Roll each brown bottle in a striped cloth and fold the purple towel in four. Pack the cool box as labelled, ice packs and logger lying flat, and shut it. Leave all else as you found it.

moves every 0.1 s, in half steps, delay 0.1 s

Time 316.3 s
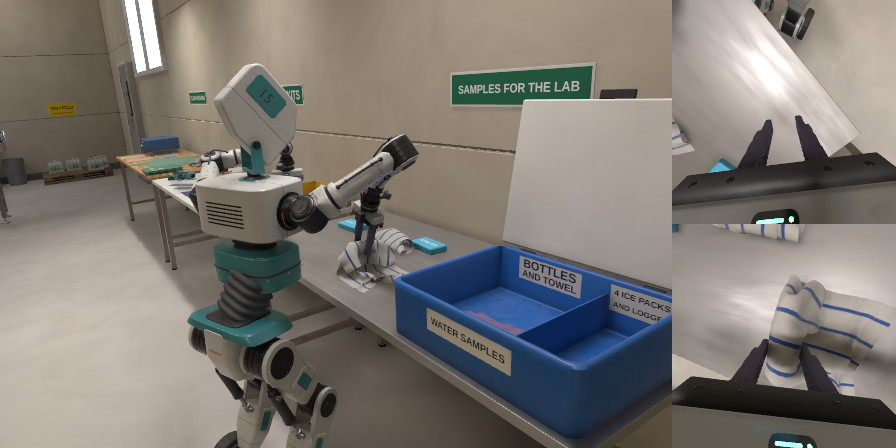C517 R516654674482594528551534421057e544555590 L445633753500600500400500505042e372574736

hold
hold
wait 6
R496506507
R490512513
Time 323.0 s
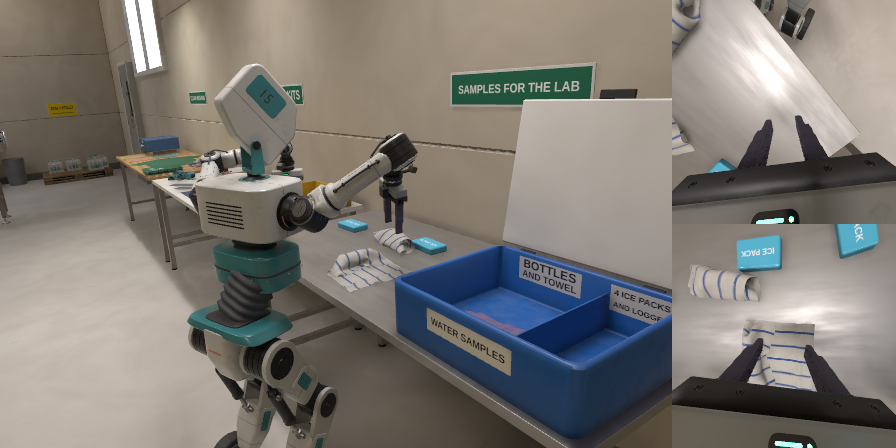C517 R548632666502597524532523408077e542552576 L445633753500600500400500505042e372575736

R572482434503524499500e490512436
R567488431504524500500e490520436
R559496428503524502500e489526437
R550504428503522507500e489532440
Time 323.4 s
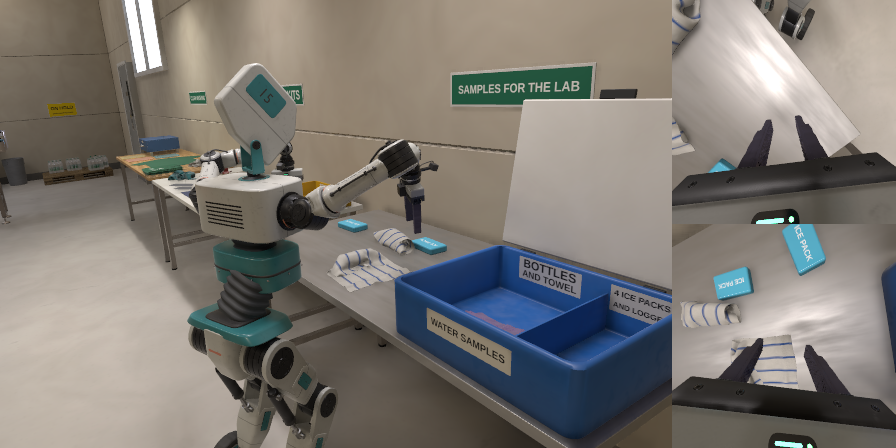C517 R565628650507596527512526404077e539557558 L445633753500600500400500505042e372575736

R543510432504522509500e492540444
R533518438506520510500e494546448
R521528445506516513500e495552453
R511536455505512515500e499560462
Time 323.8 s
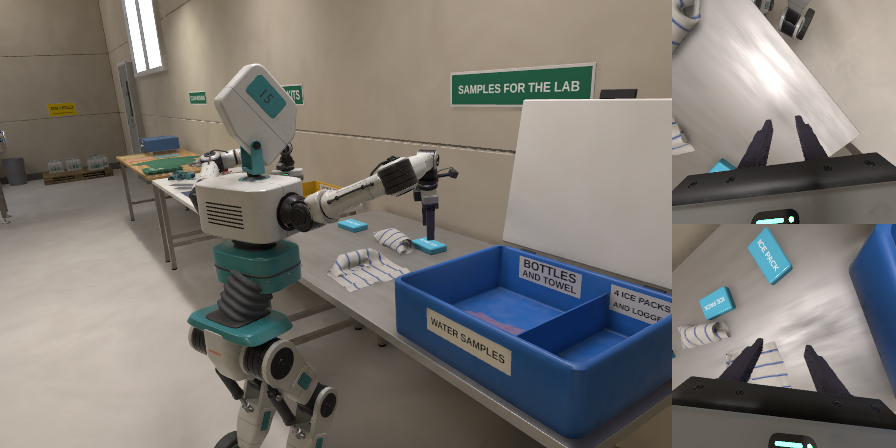C517 R573631637505595530497530405077e538565548 L445633753500600500400500505042e372574736

R501542468504510516500e504562474
R492546481506506517500e506564483
R484548495506500517500e510566492
R474550508503496518500e516566505
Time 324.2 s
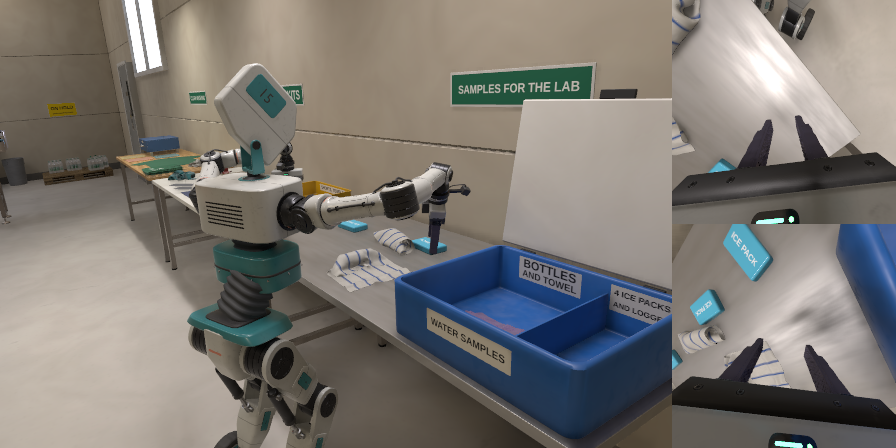C517 R573639630495594535486534407077e538579542 L445633753500600500400500505042e372575736

R467548520503492518500e519564511
R463544531504490516500
R460538539501486514500e523558532 Le498500499
R457534544499482513500e526552541
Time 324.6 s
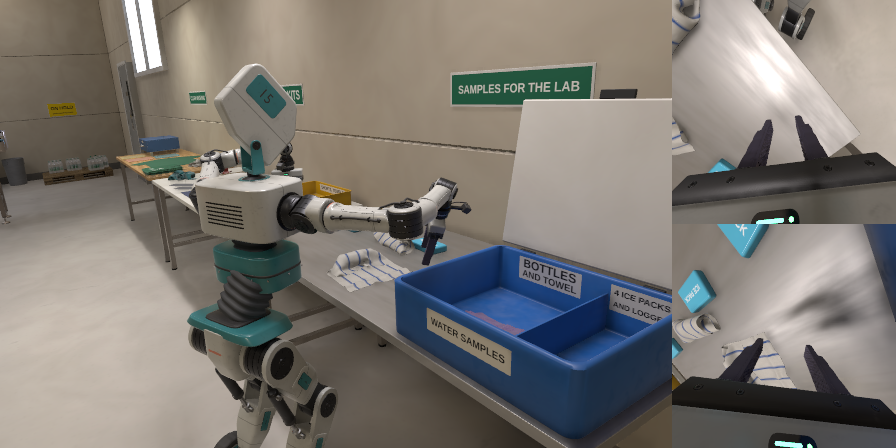C517 R567650634481591538486536408077e541592544 L445633753500600500400500505042e372575736

R455524552499480509500e525542548
R456522550499478506500e525530552
R457516549497476505500e524520557
R462510547495476501500e523508558
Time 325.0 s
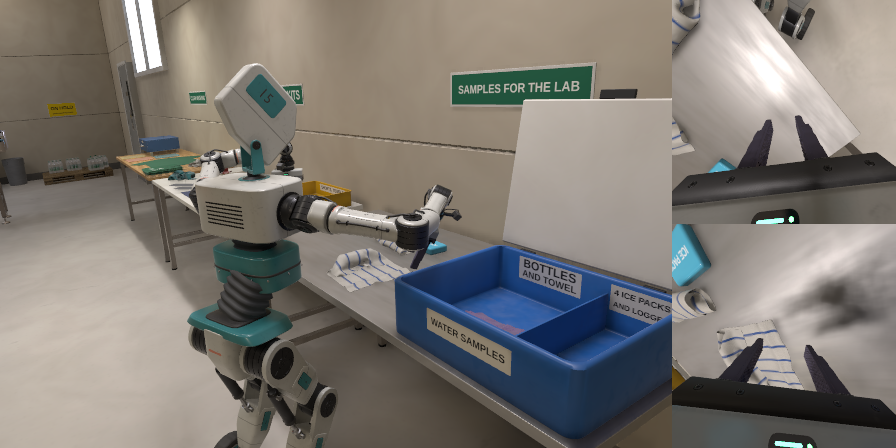C517 R557656644468589533498534406077e547602554 L445633753500600500400500505042e372575736

R464506544494478499500e522498560
R469502540493478496500e519494558
R475500534492478493500e516490559
R480496530491480492500e514480555
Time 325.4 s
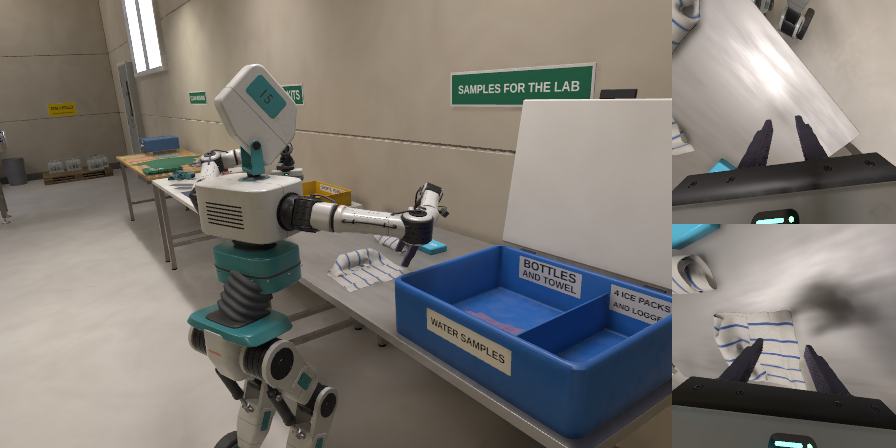C517 R549658654464590522515529406077e552603567 L445633753500600500400500505042e372575736

R485494526490480489500e511474551
R489492522491482488500e509470547
R496490519491484488500e507468544
R501488514491486488500e504470540
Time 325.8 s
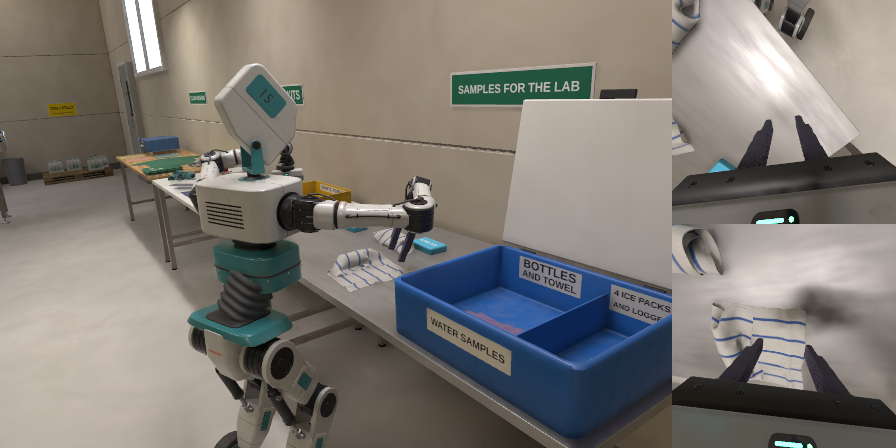C517 R546656660468594510531521407077e555597579 L445633753500600500400500505042e372575736

R504488509489488487500e502470536 Le498496499
R505488508492490486500e500470528
R508488507492492486500e498472522
R510486503493492489500e498472527
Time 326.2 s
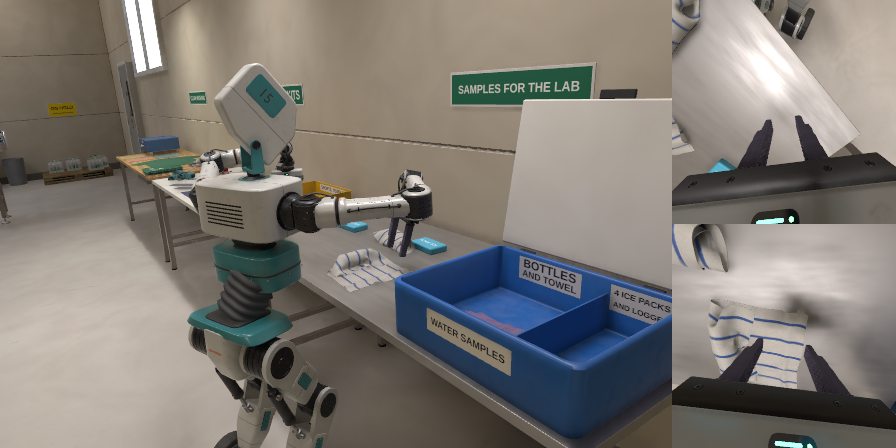C517 R546654662477597501541510409077e555591587 L445633753500600500400500505042e372574736

R508488502493494491500e498478520
R508490502495496492500e497480512
R506492501495496492500e497482512
R504494500497496493500e498486508
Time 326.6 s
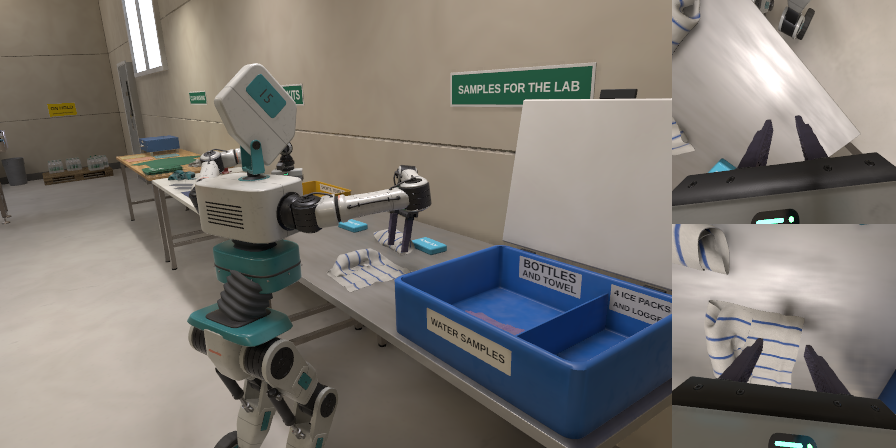C517 R548651663485599495546503411077e555585591 L445633753500600500400500505042e372574736

R503496499
R502498501
hold
hold
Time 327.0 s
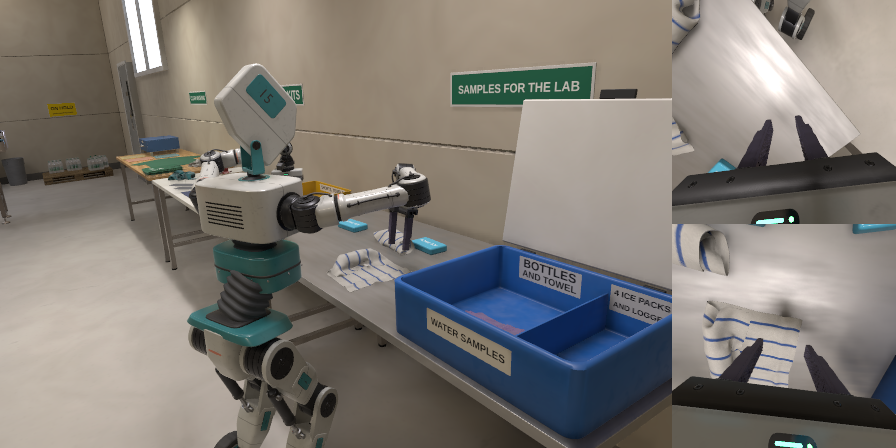C517 R549650663488599494547500412077e554583592 L445633753500600500400500505042e372574736

hold
R499500502 B500500498
R497500505 L505500499 B500500495
R497500510500498500500 L511500497500502500500 B500500490
R496500511 L515500497500504500500 B500500486
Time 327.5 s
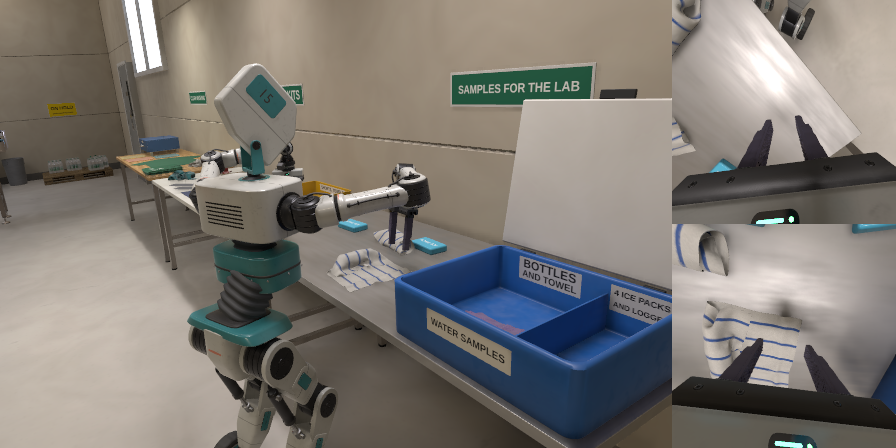C517 R549650663488599494547500412077e554584592 L446633753500600500400500506042e373574736

R496500514500496500500 L515500497 B500500483
R494500519500494500500 L514500499500502500500 B500500482
R488500526500494500500 L511500497 B500500480
R489500530500494500500 L508500497500502500500 B500500480
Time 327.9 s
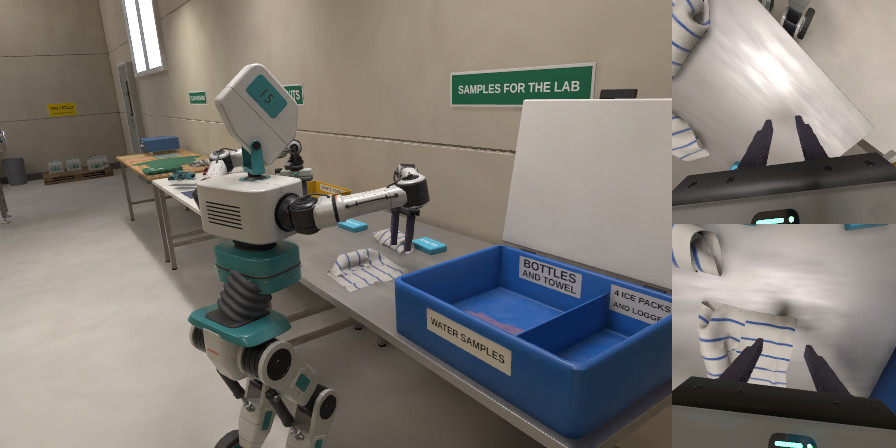C517 R550650660487599494545500411077e552583589 L457633750500600500401500514042e385574739

R489500530500494500500 B500500481
R488500530500494500500 L499500502 B500500482
R488500530500494500500 L495500502 B500500485
R489500528500494500500 L492500503500498500500 B500500489
